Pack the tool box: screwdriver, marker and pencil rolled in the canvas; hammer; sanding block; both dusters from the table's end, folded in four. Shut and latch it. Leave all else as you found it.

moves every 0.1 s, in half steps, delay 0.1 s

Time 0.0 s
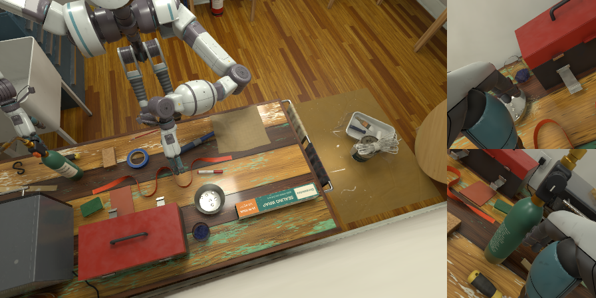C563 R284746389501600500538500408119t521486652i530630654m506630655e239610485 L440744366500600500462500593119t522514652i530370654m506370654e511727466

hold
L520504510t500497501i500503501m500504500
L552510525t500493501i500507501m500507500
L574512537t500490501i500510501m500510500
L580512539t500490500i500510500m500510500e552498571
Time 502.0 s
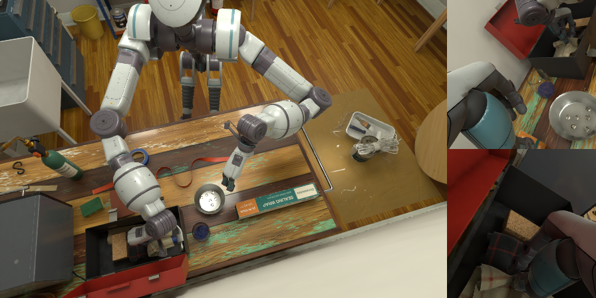C563 R414777282500600500401500490000t521547654i535560654m506561655e381705382 L506735340502600493541505591039t521472653i530412654m506412655e602725430

R497480500i494485494
R497474500t504527490
R497474500
R497476500
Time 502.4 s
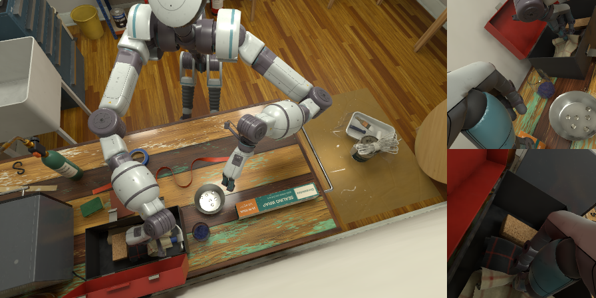C563 R413772282500600500401500490000t520547654i534561655m506562655e380703382 L506734340502600493541505591039t521472653i530412654m506412655e602725430

R497478500
R500486500
hold
hold
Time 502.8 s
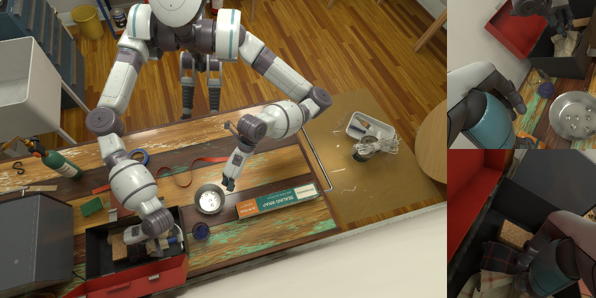C563 R413769282500600500401500490000t520547654i534561655m506562655e379702382 L506735340502600493541505591039t521472653i530412654m506412655e602725430

hold
hold
R492492499503494490500
R485486497504488482500
R479482496504488479500
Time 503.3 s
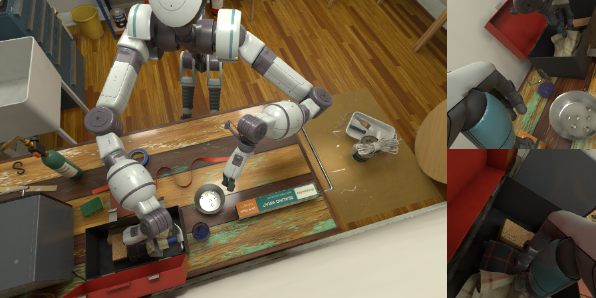C563 R412768282506600501401506485000t520547654i534561655m506562655e375701382 L506735340502600493541505591039t521472653i530412654m506412655e602725430

R479484496504488479500
R481484495503486478500
R482486496501486479500e451492512
R482486496503486480500
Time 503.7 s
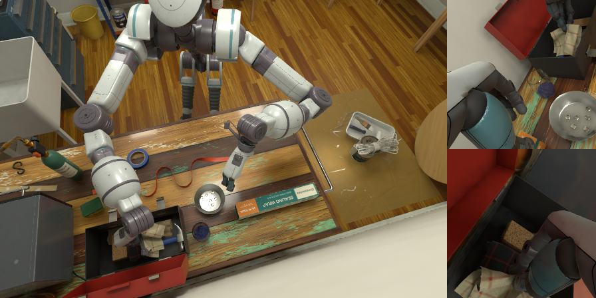C563 R408764281521598505405522476000t520547654i534561655m506562655e365700385 L506735340502600493541505591039t521472653i530412654m506412655e602725430

R482484496503488480500
R490490497502492486500
hold
hold
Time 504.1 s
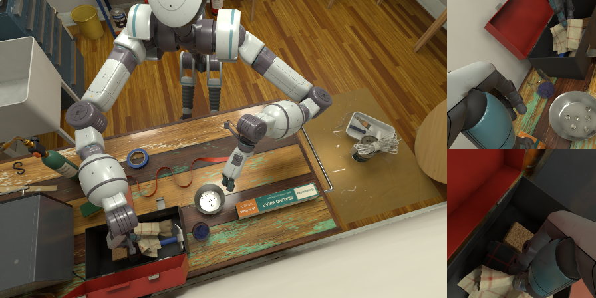C563 R406762281530595508410531470000t520547654i534561655m506562655e360700386 L505734340502600493541505591039t521472653i530412654m506412655e602725430

hold
hold
hold
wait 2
R488508497504500492500
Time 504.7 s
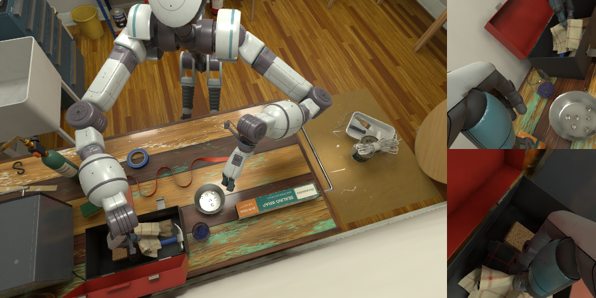C563 R406762281530595508410531470000t520547654i534561655m506562655e360700386 L506734340502600493541505591039t521472653i530412654m506412655e602725430

R474516495505500484500
R466522491505500481500
R467522493505500481500
R472520493504500482500
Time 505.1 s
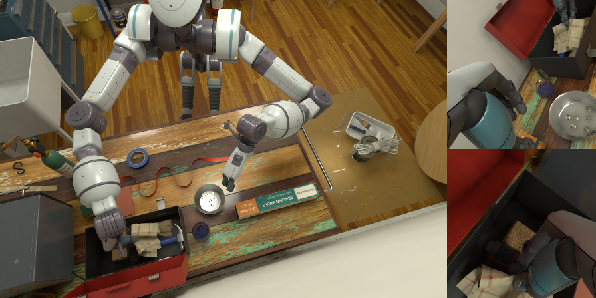C563 R401766279542590512414544472000t520547654i534561655m506562655e357703388 L505734340502600493541505591039t521472653i530412654m506412655e602725430

R481518495503500485500
R485518497503500488500
R484518495501500489500
R482516493501500489500
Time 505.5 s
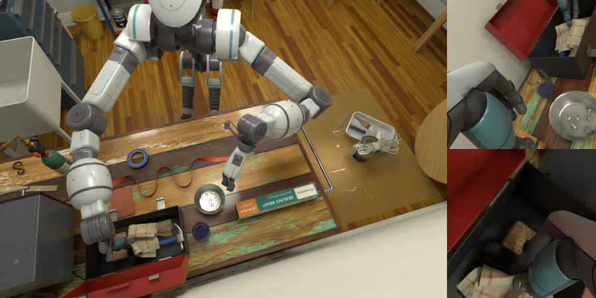C563 R397770278551585514420553473000t520547654i534561655m506562655e356706389 L506735340502600493541505591039t521472653i530412654m506412655e602725430

R485516497504502489500
R492512499
R497504500
hold
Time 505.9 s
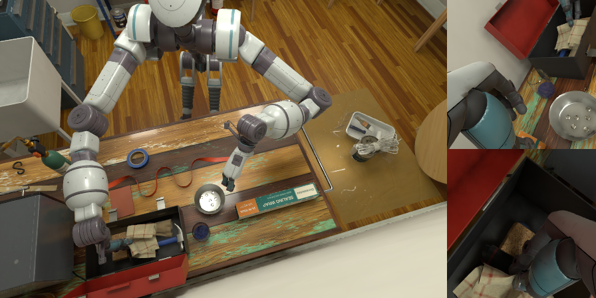C563 R395772278555582515422557475000t520547654i534561655m506562655e357708389 L506735340502600493541505591039t521472653i530412654m506412655e602725430

hold
hold
R499498498
R499496498t503518493i495490496m500497497
R499494498t502503498i496505500m500508499
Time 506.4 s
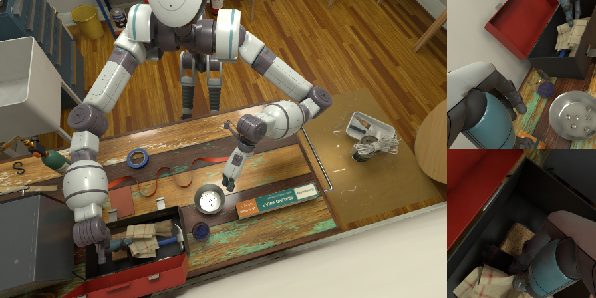C563 R395772278555582515422557475000t520547654i534562655m506562655e357707389 L506735340502600493541505591039t521472653i530412654m506412655e602725430

R497494500t501492499i497513500m500515500
R492492499t503489500i499517501m500514500
R485492497t502489501i499514499m500510500
R481492495t500496500i499505499m500503500
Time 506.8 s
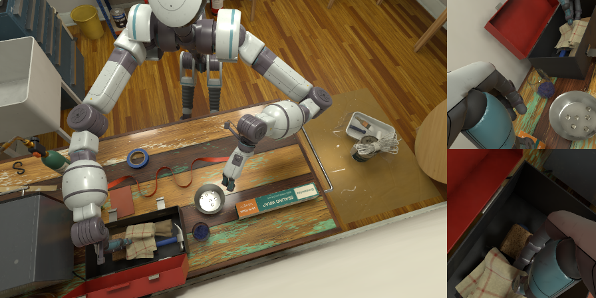C563 R394770277555582515422557474017t521539653i530577656m506577654e357706389 L506734340502600493541505591039t521472653i530412654m506412655e602725430

R484490495i500500499
R487480500498500507500m500499500e490480500
R491470502495500516500i500499500
R494464505495500519500
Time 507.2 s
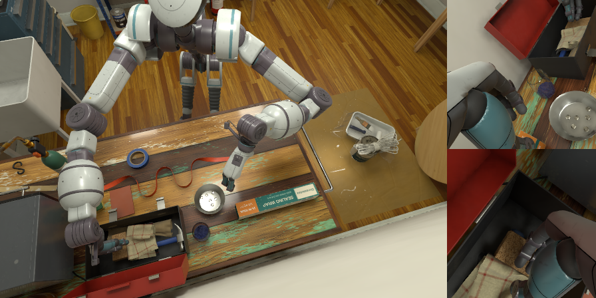C563 R390767277552584514420554474021t521538653i530579654m506579654e355703389 L505735340502600493541505591039t521472653i530412654m506412655e602725430

R492466506495500519500
R492466503495500519500
R495466504495498519500
R500462507493494520500
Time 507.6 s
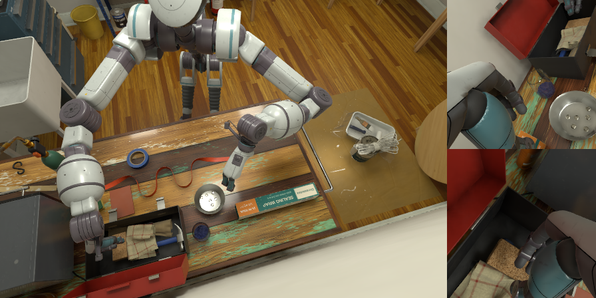C563 R388760277539592511413540472020t521538653i530578654m506579654e352698389 L506734340502600493541505591039t521472653i530412654m506412655e602725430

R503454510493490523500
R504452512491488524500
R506452511491488524500e488464504
R507454510491488524500e489462506
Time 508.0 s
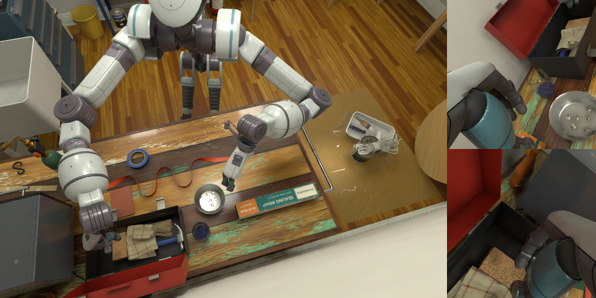C563 R388750279522597506410522463020t521538653i530578654m506578654e349692390 L506735340502600493541505591039t521472653i530412654m506412655e602725430

R507458510491488522500
R503476508495494514500
hold
hold
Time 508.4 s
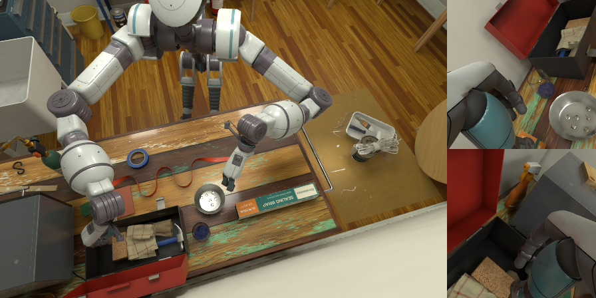C563 R388743281508600502410508457020t521538653i530578654m506578654e348688391 L506734340502600493541505591039t521472653i530412654m506412655e602725430

hold
R511502501500484500500t500497500i500503500m500503500
R521504504501470502500t500494500i500506500m500506500
R525506506500466503500t500493500i500507500m500507500
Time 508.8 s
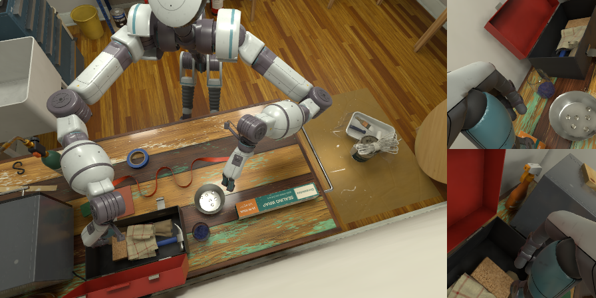C563 R390743281508600503414508450024t521536653i530580654m506580654e346688392 L506735340502600493541505591039t521472653i530412654m506412655e602725430

R525508506498466501500
R524508505500466500500e479500511
R522506506500466500500e479498511
R524506505500466500500e480502513
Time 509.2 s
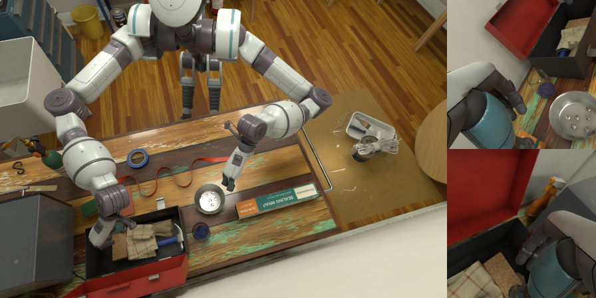C563 R395745283505600505430507429035t521530653i530586654m506586654e342689394 L506735340502600493541505591039t521472653i530412654m506412655e602725430

R525506506500466500500e481504512
R522508506498466501500e483504508
R522508506498466501500
R524506505500466500500
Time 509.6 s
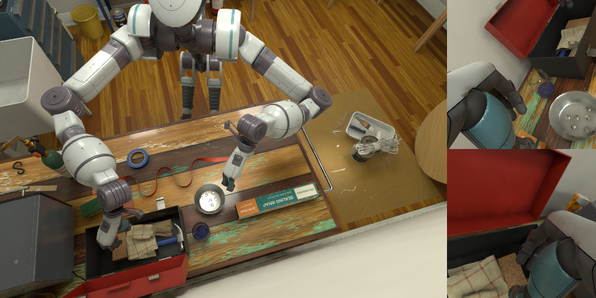C563 R400747284502600505450505413035t521530653i530586654m506586654e339689396 L506735340502600493541505591039t521472653i530412654m506412655e602725430

R525506506500466500500
R523508507500466500500
R523508507500466500500
R524508505500466500500e490502507
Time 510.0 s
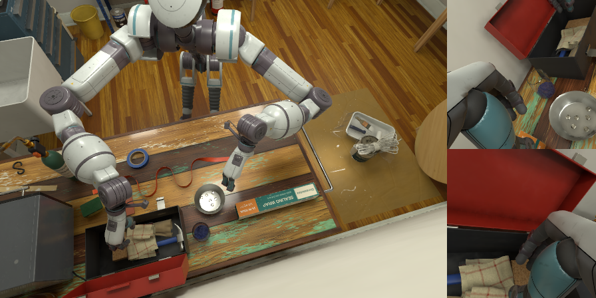C563 R405748285500600505474505403035t521530653i530586654m506586654e337691397 L506734340502600493541505591039t521472653i530412654m506412655e602725430

R524510505500466500500e494502505
R521520504502470499500e495510504
R515534503503476498500
R511538501504478499500
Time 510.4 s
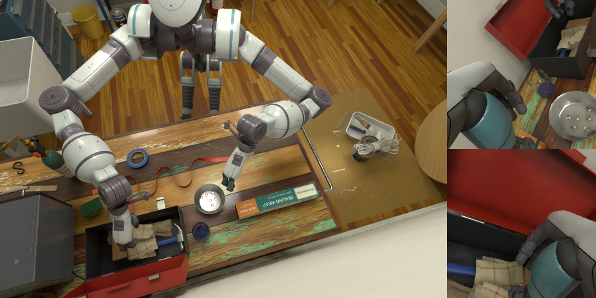C563 R410752286498600506498506400035t521530653i530586654m506586654e336693398 L506735340502600493541505591039t521472653i530412654m506412655e602725430

R510534500504478499500
R513536500503478498500
R514538502503478498500
R513538500503478498500
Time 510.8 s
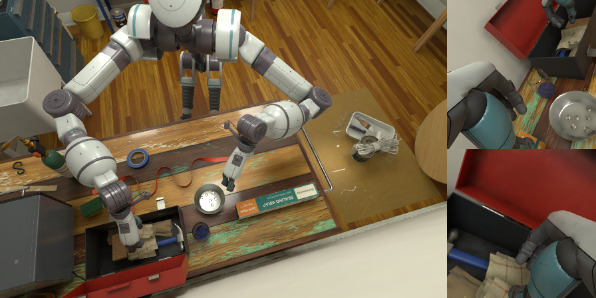C563 R413760286498600508515509402035t521530653i530586654m506586654e337698397 L506734340502600493541505591039t521472653i530412654m506412655e602725430

R511536501504478499500e508512497
R506522501502486499500e505504496
Re500502500
hold
